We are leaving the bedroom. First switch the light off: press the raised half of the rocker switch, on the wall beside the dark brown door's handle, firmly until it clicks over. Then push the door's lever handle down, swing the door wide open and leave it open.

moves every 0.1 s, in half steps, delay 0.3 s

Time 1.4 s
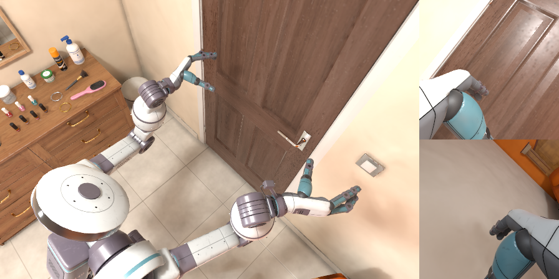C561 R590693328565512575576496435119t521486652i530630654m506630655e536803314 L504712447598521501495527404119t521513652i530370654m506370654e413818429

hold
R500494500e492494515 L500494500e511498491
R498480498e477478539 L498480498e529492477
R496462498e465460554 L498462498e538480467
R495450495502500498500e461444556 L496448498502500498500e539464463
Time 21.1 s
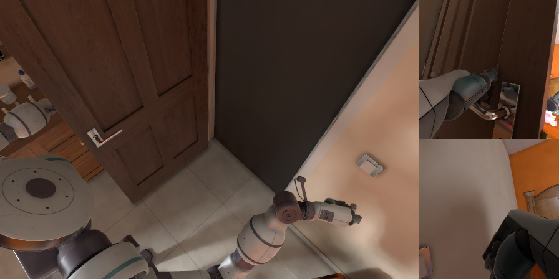C561 R628750322576556532562453437000t530554600i526560654m508555593e509813263 L357800440556549433420552472000t583382599i533400629m506396637e259762378

L434444510499480496500
L440452509499484496500
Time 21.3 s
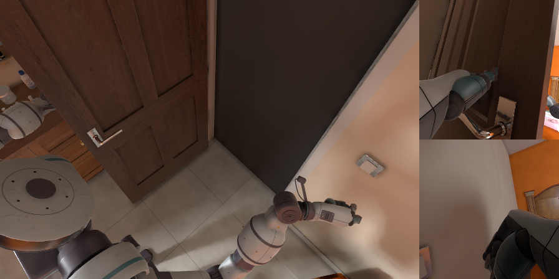C561 R628750321576556532562453437000t530554600i526560654m508555593e509813263 L356792440561548437422553466000t583382599i533400629m507395638e256761372

L453464506500488498500
L467474504500490498500
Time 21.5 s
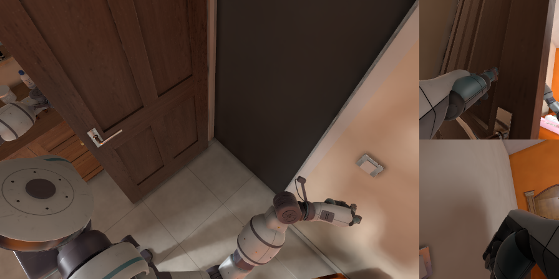C561 R628750321576556532562453437000t530554600i526560654m508555593e509813263 L349785441566548442426554460000t583382599i533400629m507395638e253760365

L484486502
hold
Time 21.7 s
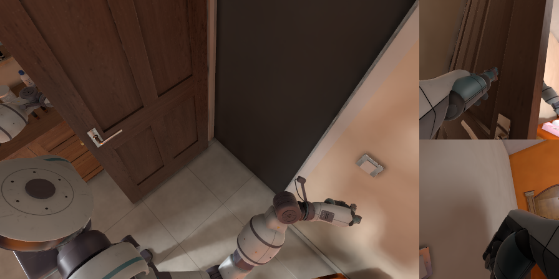C561 R627750321576556532562453437000t530554600i526560654m508555593e509813263 L344781442569547445428554457000t583382599i533400629m507395638e252759360

L500500502
hold
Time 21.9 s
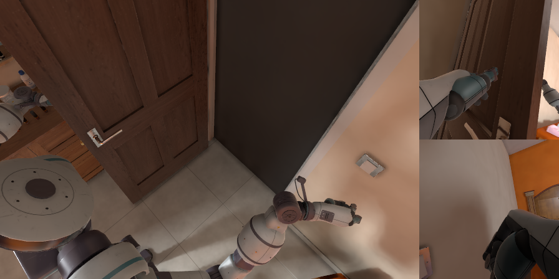C561 R628750321576556532562453437000t530554600i526560654m508555593e509813263 L340778442572547448430555454000t583382599i533400629m507395638e251759357

hold
hold
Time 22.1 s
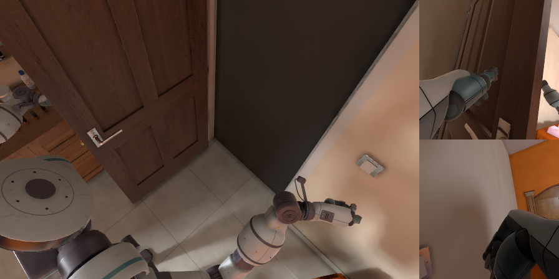C561 R627750321576556532562453437000t530554600i526560654m508555593e509813263 L340777442572547448431555454000t583382599i533400629m507395638e251759356

L498500498
L498498498
hold
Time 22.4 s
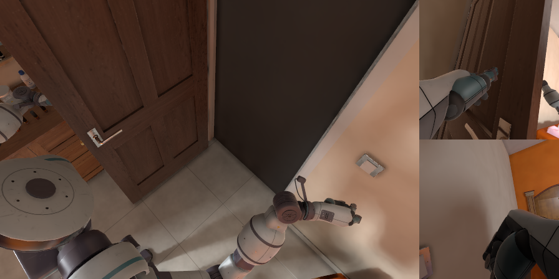C561 R627750322576556532562453437000t530554600i526560654m508555593e509813263 L340777442572546448431555454000t583382599i533400629m507395638e251759356

hold
hold
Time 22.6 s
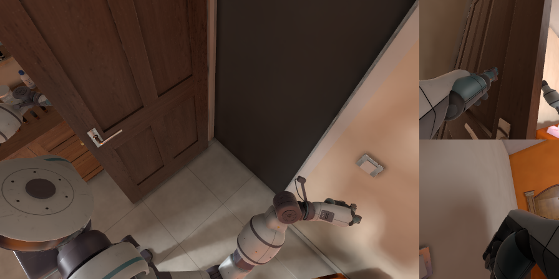C561 R628750321576556532562453437000t530554600i526560654m508555593e509813263 L340777442572546448431555454000t583382599i533400629m507395638e251759356

hold
hold
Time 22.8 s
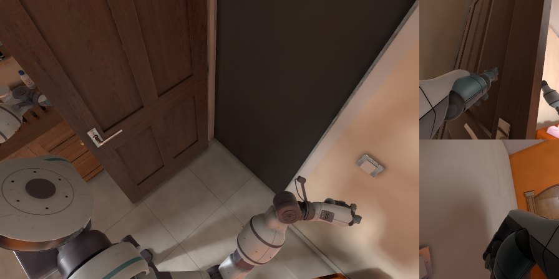C561 R628750321576556532562453437000t530554600i526560654m508555593e509813263 L340777442572547448431555454000t583382599i533400629m507395638e251759356

hold
hold
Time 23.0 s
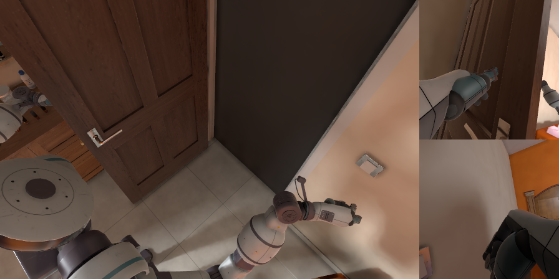C561 R628750321576556532562453437000t530554600i526560654m508555593e509813263 L340777442572547448431555454000t583382599i533400629m507395638e251759356

hold
hold
